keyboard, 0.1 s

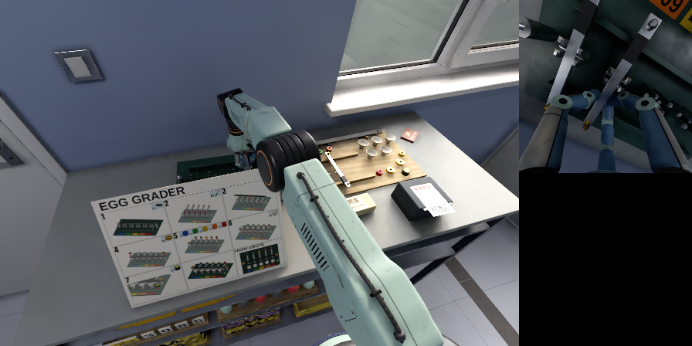R -53 661 646, 11 99 -1, -98 11 -19, 9, tips 0 -17 147, 7 8 143, -6 8 143. Base. Head -15 48. Camera 704, 0 74 67, 100 0 0

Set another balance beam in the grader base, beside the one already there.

> r1 x9 thumb 0 -8 4 index 3 4 3 middle -3 4 3
